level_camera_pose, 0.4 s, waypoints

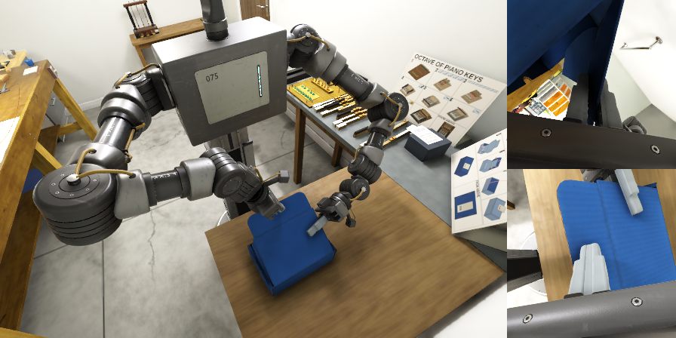R 19 598 398, 45 87 21, 43 -1 -90, 0. L 109 687 363, -78 17 -60, 26 -79 -56, 9. Base. Camera 1632, -7 73 68, 99 10 0
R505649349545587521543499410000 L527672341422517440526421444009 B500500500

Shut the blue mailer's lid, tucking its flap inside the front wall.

R505660354552585513526499403000 L527672341422517440526421444000
